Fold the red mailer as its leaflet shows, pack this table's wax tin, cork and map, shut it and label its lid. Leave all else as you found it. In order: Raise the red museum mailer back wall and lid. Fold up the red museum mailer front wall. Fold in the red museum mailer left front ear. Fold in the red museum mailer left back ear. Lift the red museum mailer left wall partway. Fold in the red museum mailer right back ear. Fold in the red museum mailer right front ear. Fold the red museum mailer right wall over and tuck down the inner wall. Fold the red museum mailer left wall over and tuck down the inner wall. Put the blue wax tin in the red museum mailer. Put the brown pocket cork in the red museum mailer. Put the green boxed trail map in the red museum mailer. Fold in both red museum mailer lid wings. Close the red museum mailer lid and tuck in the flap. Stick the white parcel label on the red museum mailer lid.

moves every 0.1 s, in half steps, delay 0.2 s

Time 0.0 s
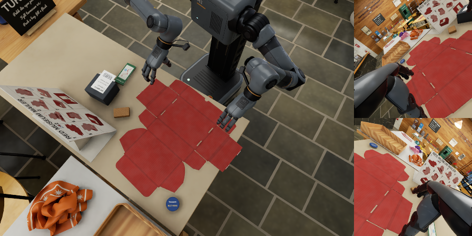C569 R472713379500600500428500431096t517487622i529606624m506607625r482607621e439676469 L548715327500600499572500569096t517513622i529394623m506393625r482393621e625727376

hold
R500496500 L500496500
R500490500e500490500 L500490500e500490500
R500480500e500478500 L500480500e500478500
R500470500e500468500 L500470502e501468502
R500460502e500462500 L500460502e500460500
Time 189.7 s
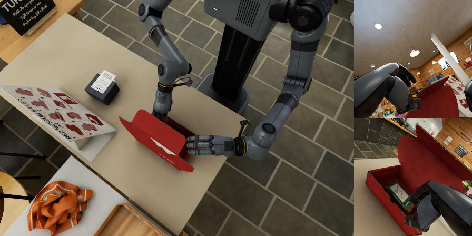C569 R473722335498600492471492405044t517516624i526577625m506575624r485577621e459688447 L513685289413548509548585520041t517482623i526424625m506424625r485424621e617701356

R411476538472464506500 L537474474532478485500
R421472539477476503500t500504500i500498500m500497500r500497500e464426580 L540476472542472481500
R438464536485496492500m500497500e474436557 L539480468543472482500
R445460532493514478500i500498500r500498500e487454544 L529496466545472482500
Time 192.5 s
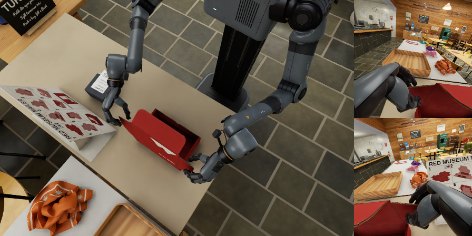C569 R437707319543571444420500439025t517526624i525568625m506568625r486567621e456684449 L504707272433571521529500596025t517475623i525434625m506434624r486434621e606699347

R500500502t500505500i499495500m500495500r500499500 L502500500t500496500i500505500m500505500r501506500
Rt500505500i500495500m500495500r500501500 Li500505500m500505500r501506500
Rt500505500i499494500m500495500 Lt500496500i500505500m500505500r500501499
Rt500505500i499494500m500495500 Lt499496500i500505500m500505500
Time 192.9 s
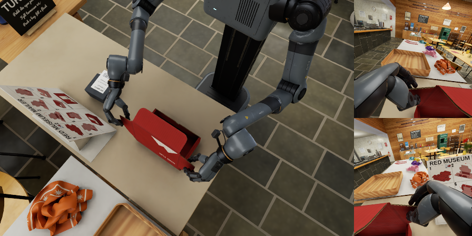C569 R437707319543571444420500439012t517533624i525561625m506561625r486564621e456684449 L504707272433571521529500596015t517472623i525440625m506440624r486441622e606699347

Rt500506500i499494500m500495500 Lt499496500i500505500m500505500
Rt500501500i499494500m500495500 Lt500496500i499505500m500505500
Rt501504498i500498499m500499499r500499500 Lt500495500i500505500m500504500
Rt501508497i500498498m500498498 Lt500498499i500501499m500500499
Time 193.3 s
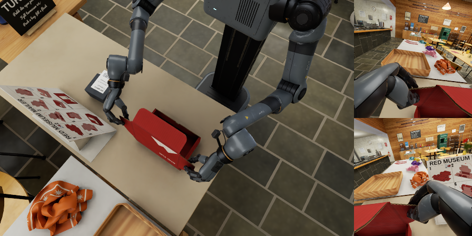C569 R437707319543571444420500439004t516536625i524554625m506557626r486565621e456684449 L504707272433571521529500596006t517468624i524446625m506446625r486439621e607699347

Rt502512496i500497498m500498498r500498499 Lt501494498i500502498m500501498
Rt501510497m500496498 Lt501491497i500503498m500502498
R501500502500504500500i500497499r500498499 L501500502500498500500m500504499r500501500
R513502513500514500500m500495498r500499500 L506502516500486500500m500504498
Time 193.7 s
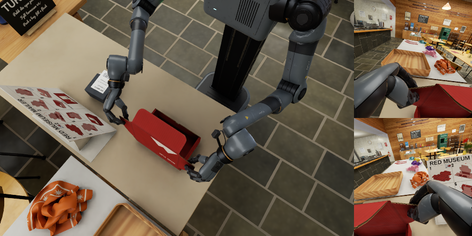C569 R437707319543571444421500439001t517538623i524552624m506558625r486564621e456685449 L504707272433571521529500596002t517466623i524449623m506445624r486439621e606699347

R527504523500528500500t501509497 L511504531500472500500t501493498i500502499m500505498
R537504525500538500500 L510506544500462500500t501492498i500502499r500502499
R543504519500544500500 L501504548500456500500e473528578
R548504507500546500500 L489502547500454500500t502493498e477518560
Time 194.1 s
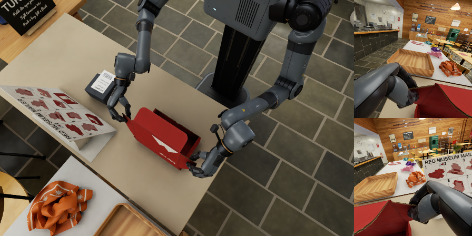C569 R442708324529571436409500459000t516539623i524552624m506558625r486565621e465692452 L507708278430571505507500600000t516464622i524450623m506445625r486440621e605704357

R550502496498546500500 L481502545500454502500i500504499m500506498e481510537
R552502488498546500500t503506499i499493498r500499500 L473502543501456502500t502495499m500505498r500499501e477506517
R550502481500544500500i499494498 L466504539502456500500e467502502
R543502475500540500500i499492497m500499499 L461502532500458500500m500501499e459498490
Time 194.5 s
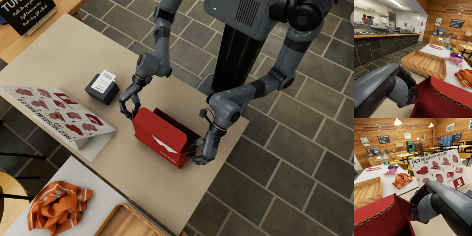C569 R449708324508571430401500488000t517540623i524556625m506555624r486563621e481702446 L505708285431571484477500597000t517464623i524446625m506448624r486441620e601707366

R535500475500532500500t500506498i499493498m500501500e523502446 L463502524500468500500t500495498i499506497m500499500r500501500e463494481
R513502489500504498500t499502499i500496499e488494489 L484502508500498500500t499498499i500503499r500501500e507492469
R491502502500474498500t498499500i500496499r500501500e468492531 L506504493502526500500t499501500i500503499r500500499e549492469
R477502509499460498500t498498500i500497499m500501500r500502500e459488552 L517504481502538500500t498502500i500502499m500499500r500498500e564490472
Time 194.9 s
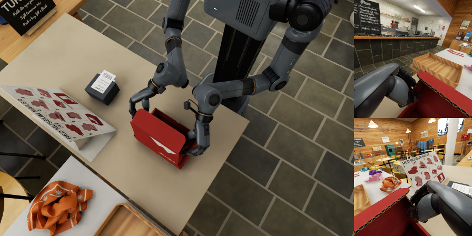C569 R453709322495571430400500507003t519539623i525561626m506555623r486563621e486703438 L501708288436571471459501591003t519464623i525441626m506448624r486441621e597706362

R473502510498460500500t499498500i500498499m500502500r500503500e453484550 L520502476502540500500t499502500i500501499m500498500r500497500e563486470
R468500507500462500500t499498499i500500499m500503500r500503500 L517502471500538500500t499503500i500499499m500497500r500496500e558480465
R469498501500466500500t499494500i500505499m500506500r499506500 L513500472500534500500t500506500i501494500m500493500r499494500e548478464
R480498499500480500500t499489500i501512499m500512501r499510500 L509498481500520500500t499511501i501487500m500488501r499490500
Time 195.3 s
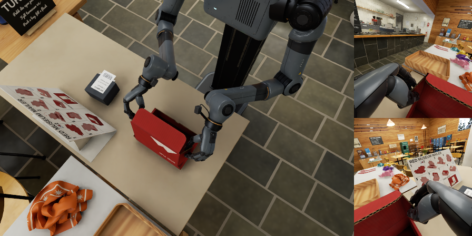C569 R449709324513571431402500482005t518537623i525560625m506557623r486565621e476700448 L505709284431571488483500599006t518467623i524443625m506446623r486438621e609703356

R493498502500492500500t500497501i500503500m500503501r500502500 L506494493500508502500t499503500i500495500m500493501r500498500
R496490509t500494500i500504500m500505501r500504500 L509490498t499505500i501494500m500491501r500495500
R492484515t500491500i501505500m500508500r499508500 L517484498t500508500i501493500m500489500r499492500
R490482516t500485500i501512500m500514500r499513500 L519482496t500514500i501487500m500486500r499488501
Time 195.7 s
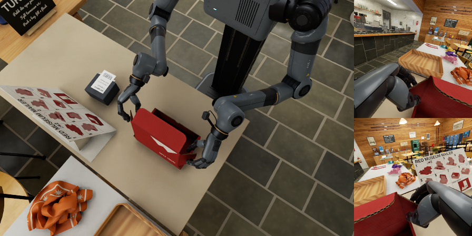C569 R446708324519571432404500472019t517530624i525567625m506564624r485571621e472697451 L506708282429570495493500600022t517474623i525434625m506436624r486432621e614700353

R488482516500498500500t500487500i501511500m500512500 L518482494500502498500t500511500m500488500r499490500
R487480513501488504500r500504500 L516482492495512497500t500505500r500496500
R486478509502474511500m500503500r500499500 L513478491489526495500
R487478503502460517500t500499500r500497500 L509478488485540492500
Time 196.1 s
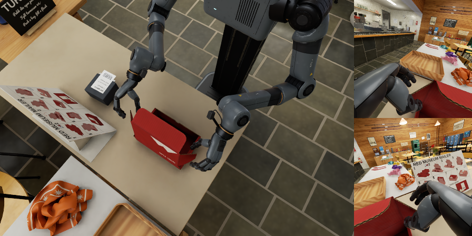C569 R443703328522572434406498466047t517515624i526579625m506578625r484583621e469695454 L510703281430572497499503600048t517486623i526421625m506421625r484420621e617699351

R486478497501450521500r500496500 L504478484481550491500
R483482492503446523500 L500482482480554491500
R482486489503446523500e424412508 L497484479480554491500
R484490488503446521500e427404497 L495490478480554489500
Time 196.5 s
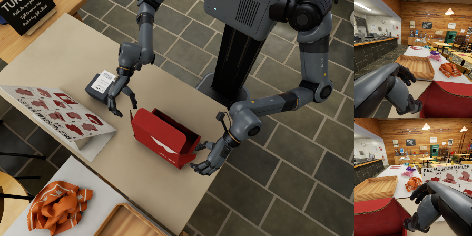C569 R441699327531576443422486439049t517514624i526579625m506579625r484580621e456684459 L511699278436576510531514594048t517486623i526421625m506420625r484420621e627687339

R484492488503446521500e438404485 L493492480480554489500
R484494488503446521500e449410471 L492496482480552491500
R485498486503446521500e464428461 L492498482480552491500
R487498487503446521500e479456452 L494498484480552489500
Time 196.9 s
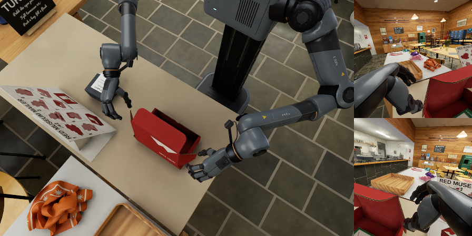C569 R438698325538583459456478413049t517514624i526579625m506579625r485579621e443664456 L510698275449583521566523571048t517486623i526421625m506420625r484420621e630669325

R490498489501450521500e491482453 L493496486481550491500
R498498493499466512500e497496468 L495498495489532495500
L498498500496512499500
hold
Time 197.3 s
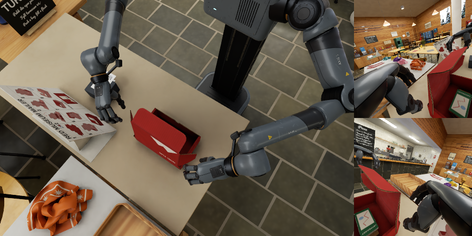C569 R436698323537589473490475404049t517514624i526579625m506579625r485579621e440658447 L509698272461589525587525543048t517486623i526421625m506420625r484420621e624661318

L501498502
hold
hold
L498502500
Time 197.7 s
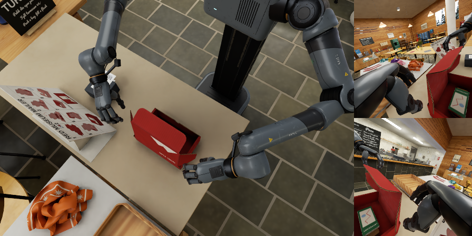C569 R436698324537589473491474404049t517514624i526579625m506579625r485579621e440658446 L509698272462589525587525542048t517486623i526421625m506420625r484420621e623661318

R500502500 L498502500
hold
hold
hold
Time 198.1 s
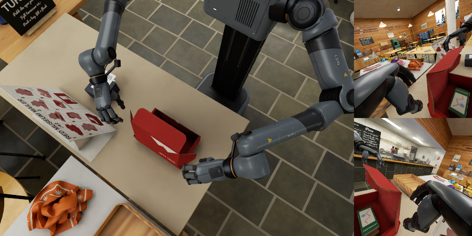C569 R436698323537589473491475404049t517514624i526579625m506579625r485579621e440658446 L509698272462589526587525542048t517486623i526421625m506420625r484420621e623662318

R506536491502498500500 L489536512500500498500
R517566481 L478566523501498496500
R533552475500498500500 L465554533500498500500
R545518474496498501500 L458518537497500505500
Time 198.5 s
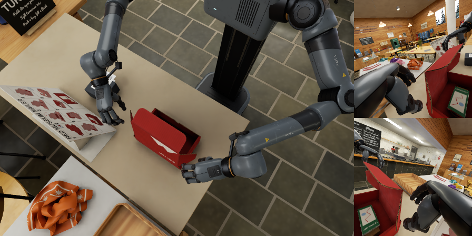C569 R438707321538589474492475403049t517514624i526579625m506579625r485579621e441662444 L506707275463589526587524543048t517486623i526421625m506420625r484420621e621665318

R550502479493500502500 L462502540497500505500
R549500483493500502500 L466500539497500505500
R543500486494498501500 L471502534496502507500
R535504490490498500500 L478506532496502509500
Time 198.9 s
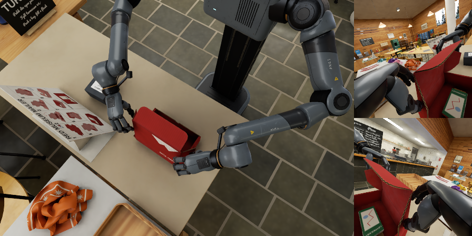C569 R447708317537588471493472404049t516513624i526579625m506579625r485579621e443665442 L498708282460588524586528542049t516486623i526421625m506420625r484420621e619669319

R534516512475494502500 L500516535489506522500
R533528535462488505500t502502500 L521526542481512535500
R529532544458484504500t502503500e538562556 L531532540481514537500t502499500
R523534541460484503500e560582543 L528534536481516535500e526552556
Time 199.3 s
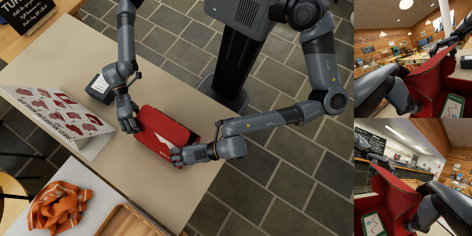C569 R455711318537583459498456410050t516513624i527579625m506579625r485579621e445670448 L497711290448583519583544534049t516487623i526421625m506420625r484420621e623673324

R518536537464480506500t501501500r500496500e570586527 L525536531480520530500t501498500r500505500e504586577
R516534537464468512500t501505500i500497500m500499500r501494500e564570507 L528536529477532527500t501494500i500503500m500501500r501506500
R515534539467460517500t501507500i500495500m500498500 L530534528472540524500t501492500i500504500m500502500
R511536538473458520500 L531536526471542520500t501493500i500505500
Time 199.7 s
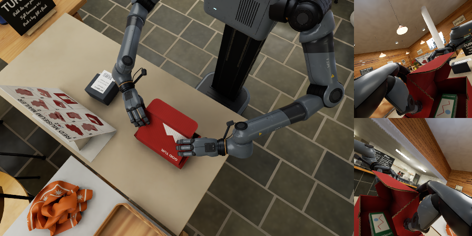C569 R459718326541572444516434427049t516514624i527580625m506579625r485576621e458687454 L503718297433572517574566512049t516486623i527420625m506421625r485424621e625687338

R507532530481466518500i500494499 L526532519477534511500i500506500
R504516515491482510500t500505499i500494499m500498500r500498500 L512516509488518505500i499507499m500502499r500502500
R497498503502500500500t500502500i500497500m500499500r500499500 L505498497502500499500t500498500i500503500m500501500r500501500
R484482498511516490500t500498500i500501500m500501500r500501500 L506482485512484493500t500501500i500498500m500499500r500499500
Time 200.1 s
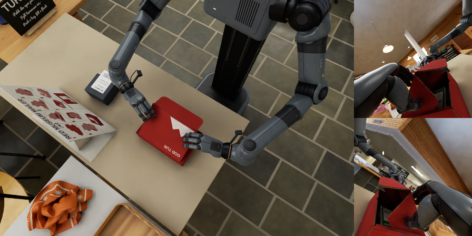C569 R461723332545568443539427443042t517519624i526577625m506577624r485573621e462691450 L508723301430568521567573485042t517481624i526423625m506423624r485426621e621692342

R476470496516526485500i500503500m500501500 L508470477519474490500m500499500r500499500
R474464496518530484500i500503500r500501500 L506464475521470491500
R475464492520530486500t500499500i500501500r500499500 L502464474522470487500i500501500m500501500e541460477
R470464487525528490500t500499500m500501500r500501500 L497466468521472480500t500501500i500499500m500499500
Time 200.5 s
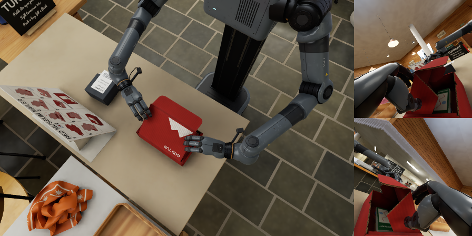C569 R456717331542571443519432429044t517517624i526579625m506577624r485574621e460688455 L509717296432571518573568508044t517482624i526421625m506422624r485426621e627689341

R468466480531524491500t500496500i500501500m500503500r500505500e443432507 L494466464518476476500t500503500i500498500m500498500r500498500
R466466477533522491500r499507500e438418493 L491464461519478474500
R466458486526518494500e450426494 L499456463515482479500t500503500i500499500r499494500
R466442504513510497500e469446509 L518442469509490490500t500502500i500501500
